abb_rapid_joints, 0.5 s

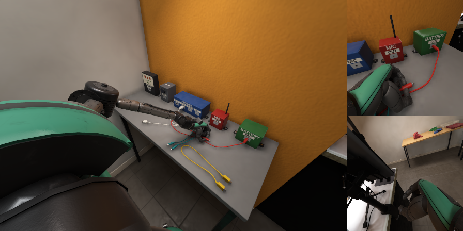R joints 38 22 -10 95 -20 -97 123, 610 -402 240, 77 -13 -63, -28 -95 -15, 10, tips 15 29 124, 15 65 125, 7 44 74, -10 40 66, -21 39 60. L joints 71 63 -103 88 98 -12 23, 526 252 -1, 0 -50 -87, -100 0 0, 4, tips 18 -30 106, 19 -54 108, 6 -43 74, -9 -40 66, -21 -39 60. Torso joints 325. Base. Head 43 38. Camera 85 59 552, 55 54 -64, 69 -73 -3
T_ROB_R: MoveAbsJ [37.5,22.5,-10.4,95.3,-20.2,-96.8,122.7], vmax, fine, tool0;
T_ROB_R: g_MoveTo 9.9;
T_ROB_R: Set_thumb [15.4,29.3,124.0];
T_ROB_R: Set_index [15.5,64.5,125.4];
T_ROB_R: Set_middle [6.7,43.7,74.0];
T_ROB_R: Set_ring [-9.8,40.3,65.9];
T_ROB_R: Set_little [-21.5,39.0,59.6];
T_ROB_L: MoveAbsJ [71.0,63.1,-103.2,87.6,97.9,-11.7,22.6], vmax, fine, tool0;
T_ROB_L: g_MoveTo 3.9;
T_ROB_L: Set_thumb [18.5,-29.6,105.7];
T_ROB_L: Set_index [19.1,-53.7,107.9];
T_ROB_L: Set_middle [6.3,-43.4,73.8];
T_ROB_L: Set_ring [-9.5,-40.2,65.6];
T_ROB_L: Set_little [-21.2,-38.9,59.7];
Set_torso [325.0];
Set_base [0.0,0.0,0.0];
Set_head [43.3,37.6];

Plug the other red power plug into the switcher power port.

T_ROB_R: MoveAbsJ [37.4,22.5,-10.3,95.5,-20.2,-96.9,122.6], vmax, fine, tool0;
T_ROB_R: g_MoveTo 10.3;
T_ROB_R: Set_thumb [15.5,29.4,124.1];
T_ROB_R: Set_index [15.3,63.9,125.4];
T_ROB_R: Set_middle [6.6,43.9,73.6];
T_ROB_R: Set_ring [-9.9,40.4,65.7];
T_ROB_R: Set_little [-21.4,39.1,59.5];
T_ROB_L: MoveAbsJ [73.9,65.1,-103.7,90.8,94.0,-13.8,27.4], vmax, fine, tool0;
T_ROB_L: g_MoveTo 0.0;
T_ROB_L: Set_thumb [17.9,-38.2,103.5];
T_ROB_L: Set_index [19.6,-46.9,104.8];
T_ROB_L: Set_middle [6.3,-43.4,68.5];
T_ROB_L: Set_ring [-9.4,-40.3,60.4];
T_ROB_L: Set_little [-20.7,-38.9,54.4];
